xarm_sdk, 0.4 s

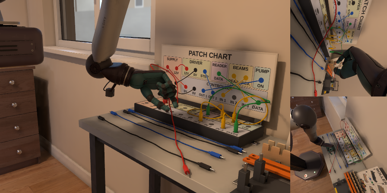R 454 -185 113, 7 -81 -59, 97 -9 23, 7, tips 15 31 124, 16 63 126, 7 44 74, -10 41 66, -21 39 59. Base. Camera -98 -701 332, 64 73 -25, 75 -66 1
arm.set_servo_cartesian([453.8, -184.8, 113.3, 158.8, 50.9, 68.1])
arm.set_gripper_position(64)
arm.move_thumb(14.6, 31.0, 124.2)
arm.move_index(15.6, 62.9, 125.9)
arm.move_middle(6.6, 43.6, 73.9)
arm.move_ring(-9.7, 40.6, 65.8)
arm.move_little(-21.2, 38.9, 59.1)
base.move(0.0, 0.0, 0.0)

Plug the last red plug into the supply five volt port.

arm.set_servo_cartesian([407.5, -256.5, 82.7, 167.2, 47.1, 58.0])
arm.set_gripper_position(66)
arm.move_thumb(14.1, 31.4, 124.4)
arm.move_index(15.5, 62.8, 125.9)
arm.move_middle(6.6, 43.6, 74.0)
arm.move_ring(-9.8, 40.4, 65.6)
arm.move_little(-21.1, 38.7, 59.7)
base.move(-0.1, -0.1, 0.0)
